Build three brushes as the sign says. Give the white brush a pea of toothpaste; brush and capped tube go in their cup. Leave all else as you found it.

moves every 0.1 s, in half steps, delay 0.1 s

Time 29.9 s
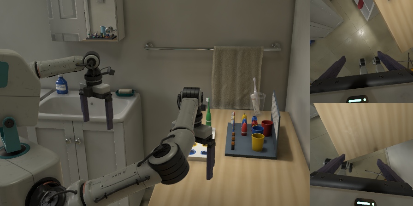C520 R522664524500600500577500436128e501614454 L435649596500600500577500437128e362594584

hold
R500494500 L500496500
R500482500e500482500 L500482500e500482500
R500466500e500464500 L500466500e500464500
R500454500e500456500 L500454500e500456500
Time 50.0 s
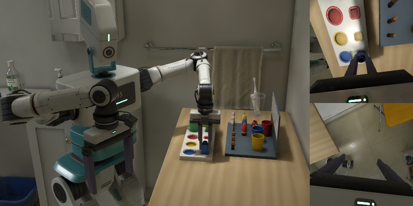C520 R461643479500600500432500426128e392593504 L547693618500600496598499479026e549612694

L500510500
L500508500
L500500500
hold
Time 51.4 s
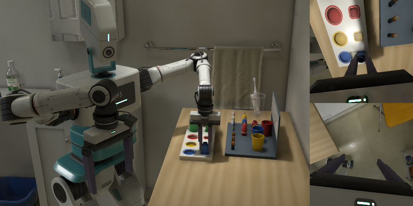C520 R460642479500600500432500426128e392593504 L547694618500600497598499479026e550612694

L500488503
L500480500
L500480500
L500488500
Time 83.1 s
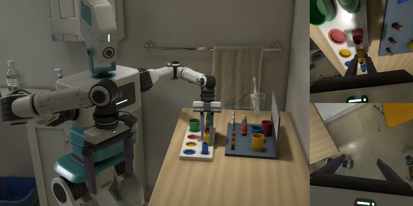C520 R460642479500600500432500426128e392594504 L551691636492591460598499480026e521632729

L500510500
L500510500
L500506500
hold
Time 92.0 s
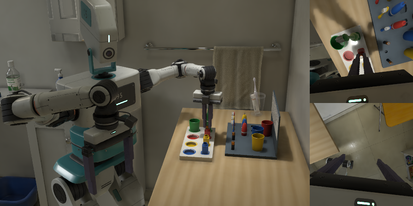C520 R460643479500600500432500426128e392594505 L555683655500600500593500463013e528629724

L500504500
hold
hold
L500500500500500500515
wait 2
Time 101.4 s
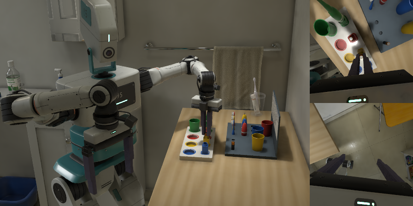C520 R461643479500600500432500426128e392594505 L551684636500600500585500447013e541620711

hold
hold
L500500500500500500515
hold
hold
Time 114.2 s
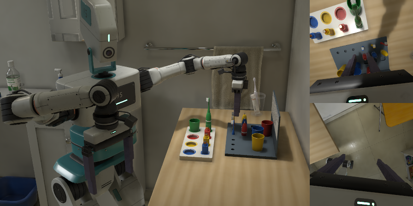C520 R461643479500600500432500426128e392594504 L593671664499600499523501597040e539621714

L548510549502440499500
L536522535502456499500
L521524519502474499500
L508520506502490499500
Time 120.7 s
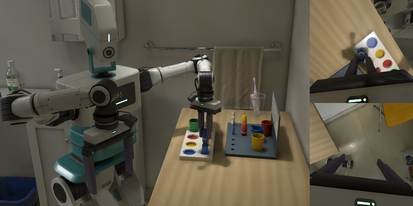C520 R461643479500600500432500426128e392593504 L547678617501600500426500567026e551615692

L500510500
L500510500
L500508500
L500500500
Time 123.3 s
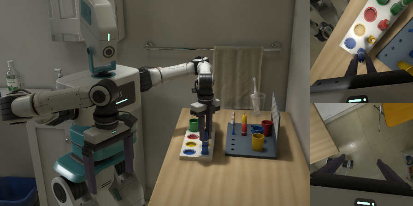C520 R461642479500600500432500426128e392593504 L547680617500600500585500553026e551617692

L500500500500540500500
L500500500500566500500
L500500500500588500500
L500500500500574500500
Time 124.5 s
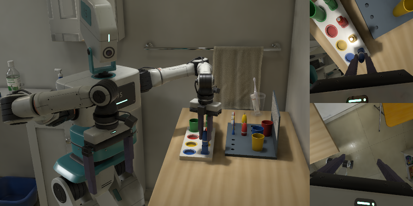C520 R461642479500600500432500426128e392594504 L547680617500600500578500437026e551618693

L500500500500548500500
L500500500501538502500
L500500500501536502500e500492497
L499500498500534500500
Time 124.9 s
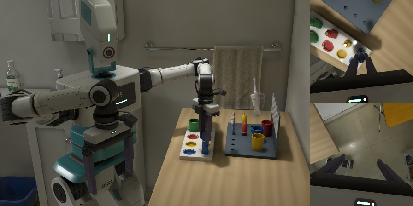C520 R461643479500600500432500426128e392594504 L547681617500600500548500412026e551619692

L497500500500540500500
L500500500500566500500
L500500500500494500500
hold
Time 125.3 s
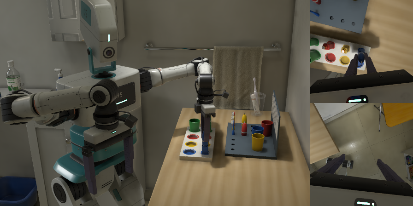C520 R461643479500600500432500426128e392593504 L547681617500600500517500401026e551618692

hold
hold
hold
L500500500500500500510
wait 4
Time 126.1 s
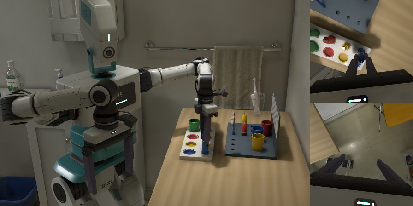C520 R461643479500600500432500426128e392594504 L547681617500600500533500406030e551618692

hold
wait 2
L500500500500456500500
L500500500500414500500e500496500
L500500500500400500500
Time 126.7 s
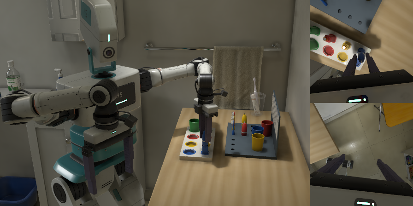C520 R461643479500600500432500426128e392594504 L547681617500600500546500411036e551618692

L500500500500398500500
L500500500500398500500
L500500500500400500500e498492501
L500500500500400500500
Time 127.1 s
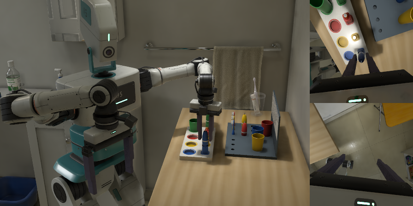C520 R461643479500600500432500426128e392593504 L547680617500600500595500468036e551618692

L500500500500398500500
L500500500500398500500
L500500500500400500500
L500500500500400500500e500496500
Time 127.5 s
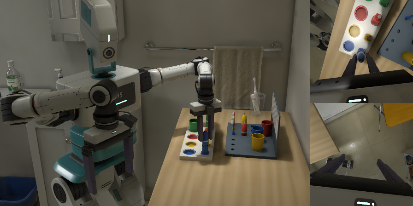C520 R460642479500600500432500426128e392594505 L547680617500600500590500544036e551617692

L500500500499398498500
L500500500499398498500
L500500500500398500500
L500500500500398500500e498490501
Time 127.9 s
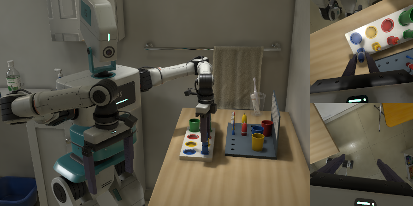C520 R461643479500600500432500426128e392593504 L547681617500600500534500594036e551617692

L499500498500400500500
L499500498500400500500
L500500500500398500500
L501500502500398500500
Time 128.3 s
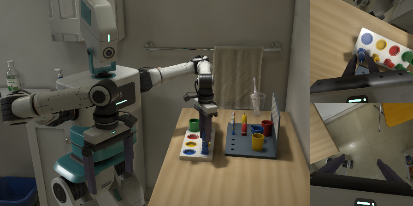C520 R460643479500600500432500426128e392594504 L547681617500600500458500591036e551616692

L501500502498406501464
L500500500498438501500
L500500500500474500500
hold
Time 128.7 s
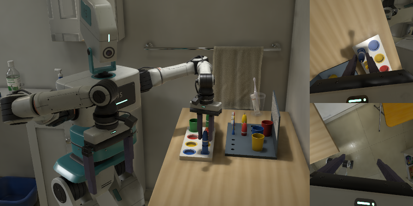C520 R461642479500600500432500426128e392594504 L547680617500600499412500547036e551616693

L500500500500498500500
hold
hold
hold
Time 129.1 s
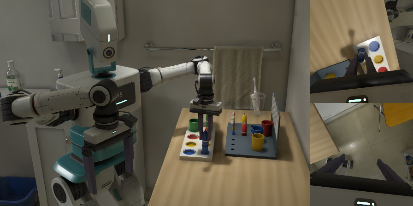C520 R461643479500600500432500426128e392594504 L547680617500600500410500543026e551616693

hold
L500500500500546500500e499492498
L500500500500590500500
L500500500500602500500
L500500500502598499500
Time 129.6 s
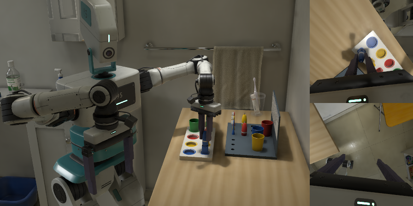C520 R460643479500600500432500426128e392594505 L547680617500600500437500577026e550616693

L500500500502576499500
L500500500500550500500
L500500500500536500500
L500500500500534500500
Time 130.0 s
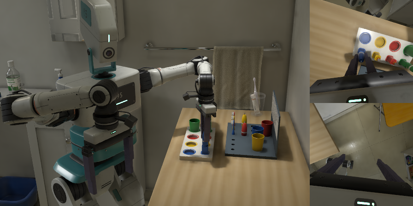C520 R461642479500600500432500426128e392594505 L547681617500600500483500599026e551617692

L500500500500534500500
L500500500500534500500
L500500500500534500500e500496500
L500500500500534500500
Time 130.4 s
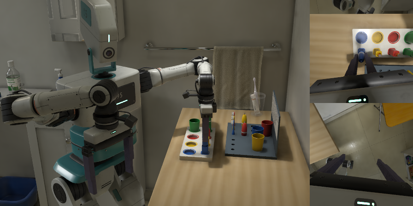C520 R461642479500600500432500426128e392594505 L547681617500600500510500600026e551617692

L500500500500534500500
L500500500502534499500
L500500500502534499500
L501500502500540500500
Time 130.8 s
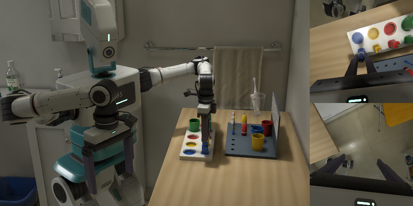C520 R461643479500600500432500426128e392593504 L547681617500600500536500593026e551617692

L501500502500564500500
L501500502499590498500e498500501
L500500500500602497500
L500500500502604499500
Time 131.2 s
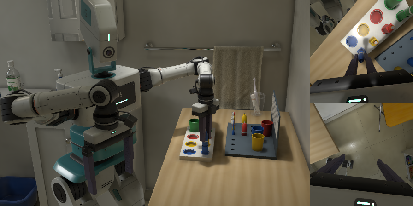C520 R460643479500600500432500426128e392593504 L547681617500600500580500561026e551617693

L502500499500606500500e500498500
L503500500500606500500
L500500500499604498500
L500500500499604498500
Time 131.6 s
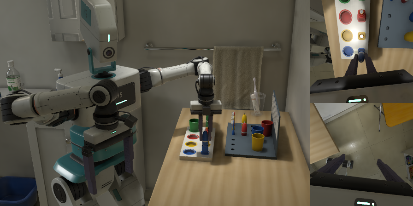C520 R460643479500600500432500426128e392594504 L547681617499600500599501485026e551617692

L502500499499604498500
L502500499500600500500e500496500
L502500499500576500500
L502500499499548498500
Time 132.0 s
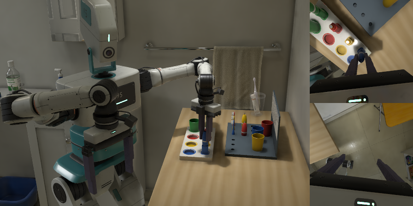C520 R461642479500600500432500426128e392594504 L547681617499600500561501421026e551618692

L500500500499536498500
L500500500499534498500
L502500499499534498500
L502500499500540500500
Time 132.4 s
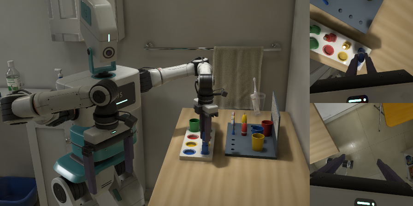C520 R461643479500600500432500426128e392594504 L547681617500600500536500407026e551618692

L502500499500564500500
L500500500499590498500
L500500500499602498500e498496501
L500500500500604500500
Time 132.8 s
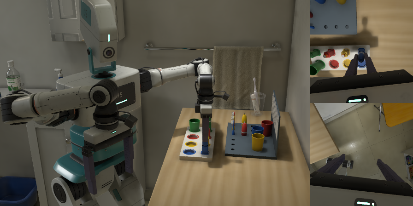C520 R461643479500600500432500426128e392594504 L547681617500600500482500402026e551619692

L500500497500604500500
L499502498500600500500
L500500500500576500500
L500500500498550501500
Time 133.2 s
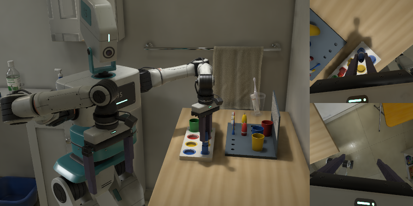C520 R461642479500600500432500426128e392593504 L547681617500600500419501441026e551619692

L500500500498538501500
L499500498500534500500
L499500498500534500500
L500500500500532500500
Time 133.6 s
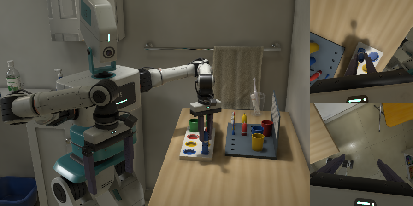C520 R461643479500600500432500426128e392593504 L547681617500600500405500467026e551619692

L500500500500518500500
L500500500500506500500
hold
hold
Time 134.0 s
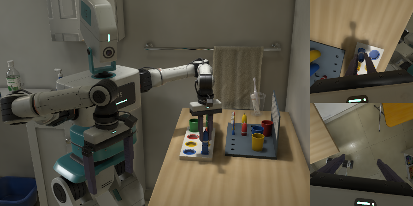C520 R461643479500600500432500426128e392593504 L547681617500600500402500479026e551620692

L500500500500498500510
hold
hold
hold
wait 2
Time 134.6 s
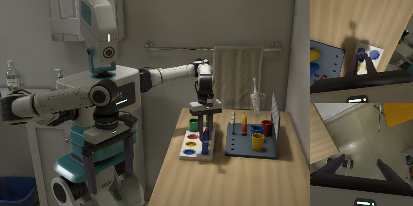C520 R461643479500600500432500426128e392593504 L547681617500600500402500479026e551620692

hold
hold
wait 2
L500500500498456501500e498494501
L500500500498412501500
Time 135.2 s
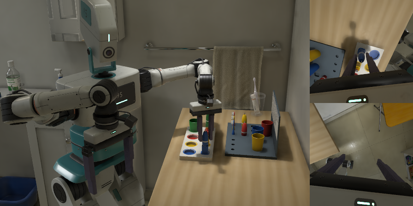C520 R461643479500600500432500426128e392593504 L547681617500600500402500479036e551620692

L500500500500398500500
L500500500500398500500
L500500500500396500500e498492501
L498500501500396500500
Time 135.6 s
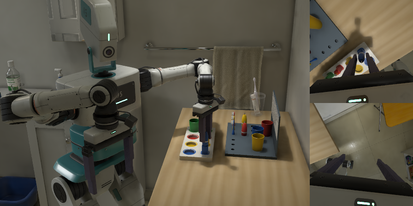C520 R461643479500600500432500426128e392593504 L547681617500600500441500419036e551619692

L500500500500396500500
L500500500500396500500
L500500500500396500500
L500500500498396501500e498494501
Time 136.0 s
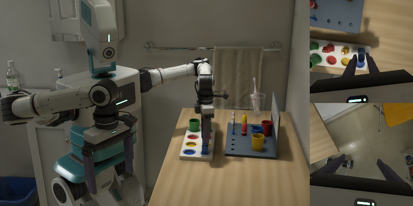C520 R460642479500600500432500426128e392594505 L547681617500600500517500401036e551618692

L500500500498396501500
L500500500500396500500
L500500500500396500500
L500500500500396500500
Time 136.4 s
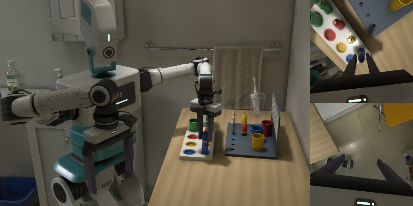C520 R461642479500600500432500426128e392593504 L547681617500600500582500443036e551618692

L500500500500396500500e500496503
L500500500500398500500
L500500500500398500500
L500500500500396500500
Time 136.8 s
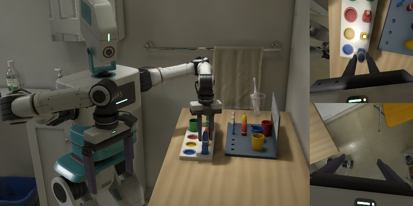C520 R461642479500600500432500426128e392593504 L547681617500600500598500519036e551617692

L500500500500396500500e498492501
L500500500500396500500
L499500498500396500500
L500500500500396500500
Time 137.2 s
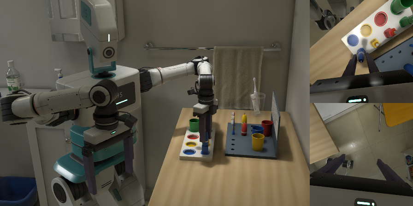C520 R460643479500600500432500426128e392594504 L547681617500600500555500583036e551617692

L500500500500396500500
L500500500500396500500e498492501
L500500500500396500500
L500500500500396500500
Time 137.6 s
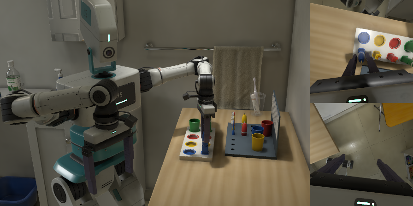C520 R461643479500600500432500426128e392594504 L547681617500600500479500598036e551616692

L500500500500396500500
L500500500500404500464
L500500500500438500500
L500500500500472500500
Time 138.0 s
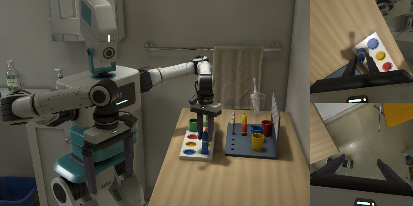C520 R461642479500600500432500426128e392594505 L547681617500600500417500555036e551616693

hold
hold
hold
hold
L500500500500544500500
